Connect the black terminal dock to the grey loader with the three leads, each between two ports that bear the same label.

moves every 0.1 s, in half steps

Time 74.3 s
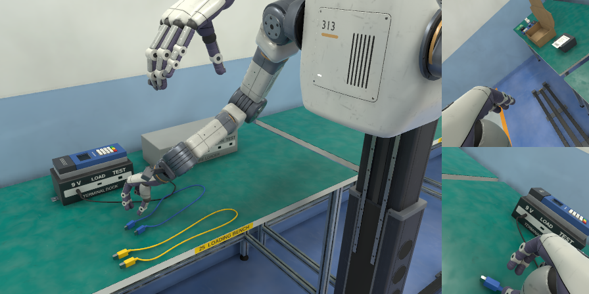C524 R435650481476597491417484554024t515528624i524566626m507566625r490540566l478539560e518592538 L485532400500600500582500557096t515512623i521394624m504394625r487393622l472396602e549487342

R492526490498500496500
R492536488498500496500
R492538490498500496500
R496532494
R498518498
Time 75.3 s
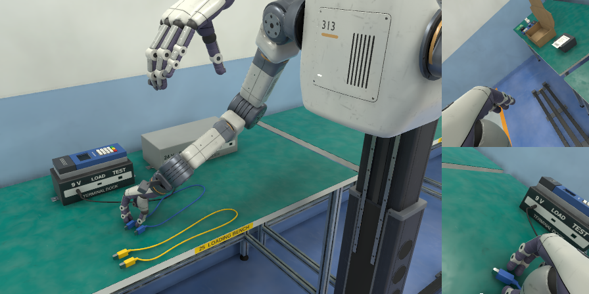C524 R434659479479597489417488554019t515530624i524564626m507564625r490540566l478539560e517595533 L485532400500600500582500557096t515512623i521394624m504394625r487393622l472396602e549487342

Rt500505500i500494500m500495500
Rt500505500i500494500m500495500
Rt500504500i500494500m500495500
Rt500504500i500493499m500495500
Rt500500499i500498499m500495500
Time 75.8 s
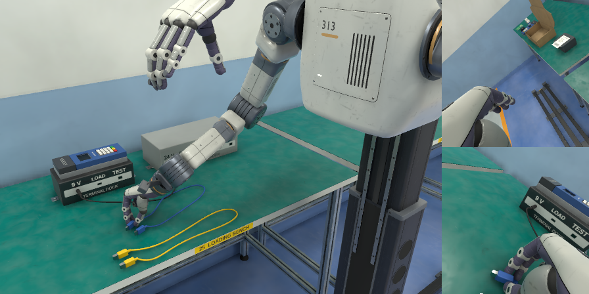C524 R434659479479597489417488554007t515535625i524556626m507557625r490540566l478539560e517595533 L485532400500600500582500557096t515512623i521394624m504394625r487393622l472396602e549487342

Rm500495500
Rt500506498i499497499m500499499r500500499
Rt501512497i499494498m499499498r500500498l501500498
Rt501516496i498492498m499497497r500500497
Rm499494497r500500497l501501497
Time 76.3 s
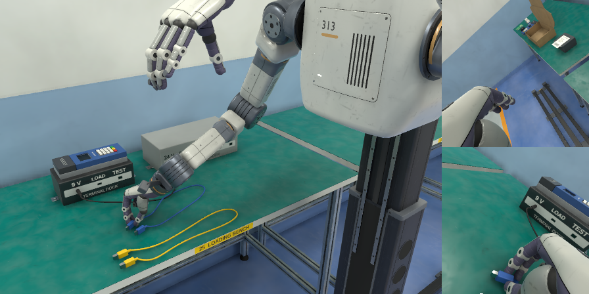C524 R434659479479597489417488554005t514536624i524556626m506556625r490540564l479539558e517595533 L485532400500600500582500557096t515512623i521394624m504394625r487393622l472396602e549487342

Rr500500497
R498498500r500500497l501500497
R498494500i499491497r500500497l500500498
R500488500e492492510
R500482500r500500497l500500498e492490512
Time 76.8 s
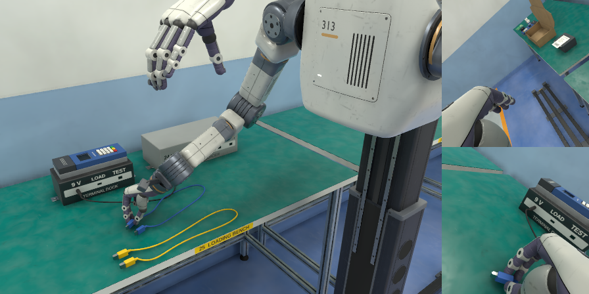C524 R434658479479597489417488554004t514536624i525555626m506556625r490540560l479540555e517595533 L485532400500600500582500557096t515512623i521394624m504394625r487393622l472396602e549487342

R500474500
R500470500r500501497l500501498
R500472500
R500480500
R500490500t502514495r499501499l500501499
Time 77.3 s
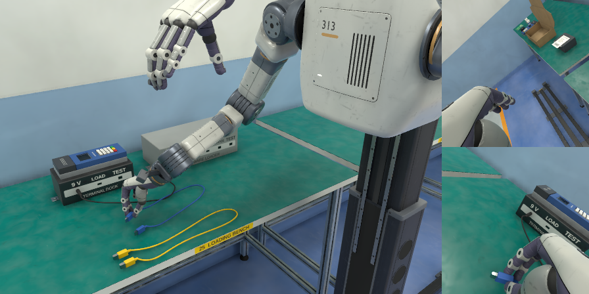C524 R434652479479597489417488554004t514536624i525555626m506556625r490541557l478541552e516593536 L485532400500600500582500557096t515512623i521394624m504394625r487393622l472396602e549487342

R500496500
hold
Rr500502499
hold
R502498504498500500500t503520493i497489496m500491496
R504496510494504498500t503522491i496488495m500490495
R507490522486510498500
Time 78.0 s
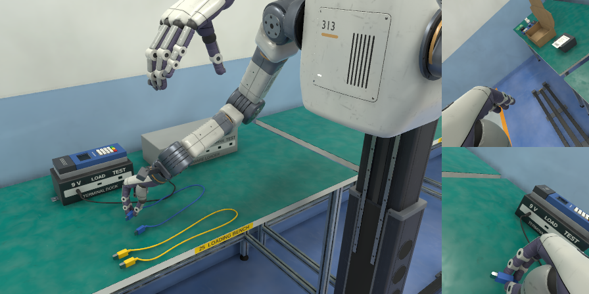C524 R434651480479597488417489555004t514536624i525554626m507556625r490543556l478542551e516592537 L485532400500600500582500557096t515512623i521394624m504394625r487393622l472396602e549487342

R511486534480518497500
R517480544474524497500
R519478547472526497500t503522492
R519478551470526495500e539476539
R519478551470526495500e539476539
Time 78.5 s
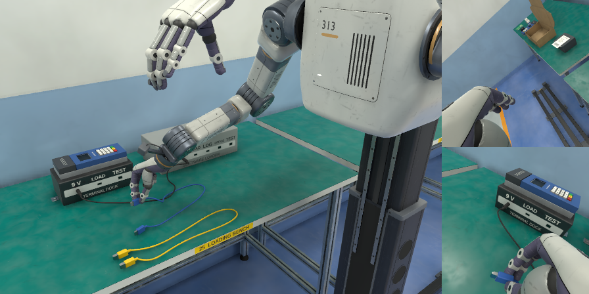C524 R437647489478594473428503569004t514537624i523555626m507556625r490543556l478542551e525588545 L485532400500600500582500557096t515512623i521394624m504394625r487393622l472396602e549487342

R521478551470528495500e545476535
R521480549470528495500
R521480549470526497500
R523484549470526497500
R527490549472526495500
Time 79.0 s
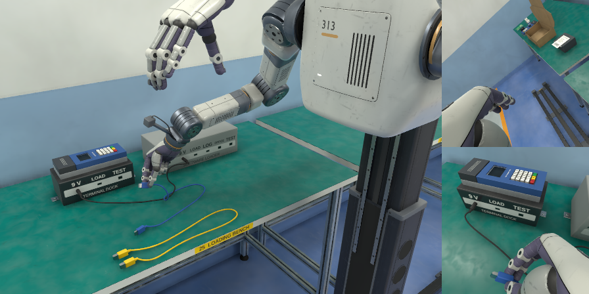C524 R443640502472583452448529581004t514537624i523555626m507556625r490543556l478542551e538583552 L485532400500600500582500557096t515512623i521394624m504394625r487393622l472396602e549487342

R531496549470528495500
R533500547470526495500e560482510
R535502547470526497500e558480510
R535502547472526497500e556480506
R535504547470528495500e556480502
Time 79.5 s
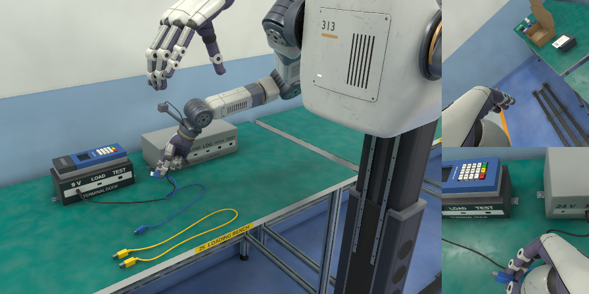C524 R452640514462570439469552580004t514537624i523555626m507556625r490543556l478542551e553578555 L485532400500600500582500557096t515512623i521394624m504394625r487393622l472396602e549487342

R535504547470528495500e554478501
R537504547470526495500
R537502545470526497500
R535502545470526497500
R535504547470528495500e549498479
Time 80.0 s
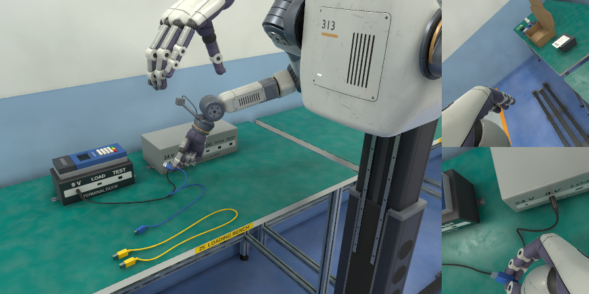C524 R460640526449554433490574567004t514537624i523555626m507556625r490543556l478542551e566573554 L485532400500600500582500557096t515512623i521394624m504394625r487393622l472396602e549487342

R535504545470526495500e553518459
R537504543470526495500e551522455
R537504539470526497500e543516461
R537508537470526495500e535508469
R537510533470526495500e529502475
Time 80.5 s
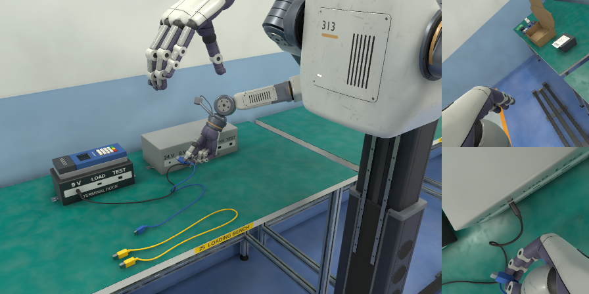C524 R469640537435538435507589545004t514537624i523555626m507556625r490543556l478542551e578576545 L485532400500600500582500557096t515512623i521394624m504394625r487393622l472396602e549487342

R539512531470526495500e527498479
R541514529470528497500e527498479
R541514529470528497500e523502477
R539514529470526495500e521512467
R539514527470526495500e517516468
